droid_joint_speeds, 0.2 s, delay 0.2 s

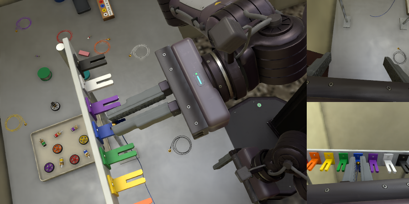R joints 76 11 -49 104 -13 -99 59, 611 -13 664, 98 -14 -16, -13 -99 9, 9. L joints -2 -4 -6 127 -67 -95 -122, 456 108 236, 54 -4 -84, -20 -98 -8, 110. Torso joints 804. Camera 618 131 1020, -14 -37 -92, -87 49 -7

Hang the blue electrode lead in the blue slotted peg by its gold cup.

[0.00, 0.00, 0.00, 0.00, 0.00, 0.00, 0.00, 0.80, 0.00, 0.00, 0.00, 0.00, 0.00, 0.00, 0.00, 0.00, 0.000]
